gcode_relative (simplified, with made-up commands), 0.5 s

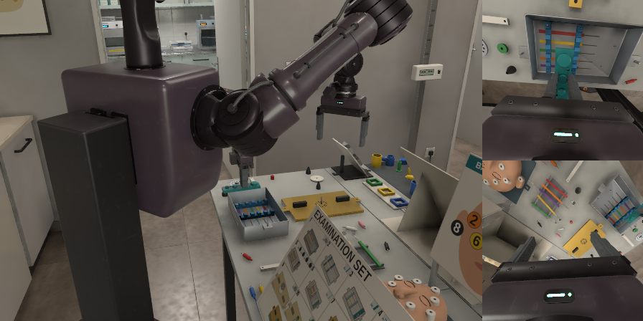R 509 -255 350, 0 0 -100, 0 100 0, 110. L 526 82 126, -1 -1 -100, -70 -72 1, 19. Base. Camera -494 -593 709, 77 52 -38, 55 -84 -3

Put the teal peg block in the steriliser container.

T1 G91 G1 X-30.4 Y-60.6 Z-114.3 A0.2 B-0.1 C0.0 S110.0
T2 G91 G1 X-52.7 Y-100.7 Z-13.4 A0.5 B0.1 C-0.5 S0.3
